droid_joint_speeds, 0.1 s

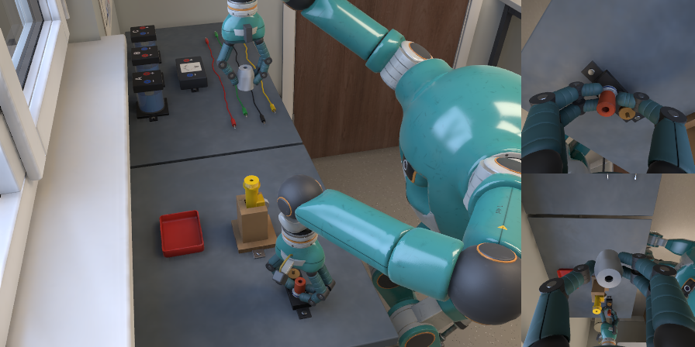R joints 149 66 -75 87 117 -113 -129, 507 -168 250, 0 0 -100, -99 -15 0, 28, tips 0 -24 145, 12 22 146, -12 22 147. L joints 138 87 -99 120 -75 81 18, 460 250 19, -2 1 -100, 76 -65 -2, 16, tips 0 18 129, 12 -15 131, -12 -15 131. Torso joints 275. Base. Camera 598 830 779, -9 -77 -63, -99 13 -2

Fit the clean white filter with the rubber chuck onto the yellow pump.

[0.00, 0.00, 0.00, 0.00, 0.00, 0.00, 0.00, 0.90, 0.000, 0.000, 0.000, 0.000, 0.000, 0.000, 0.000, 0.000, 0.000, 0.03, 0.01, 0.03, -0.01, 0.04, 0.05, -0.01, 0.99, 0.000, 0.000, 0.000, 0.000, 0.000, 0.000, 0.000, 0.000, 0.000, 0.000, 0.000, 0.000, 0.00]
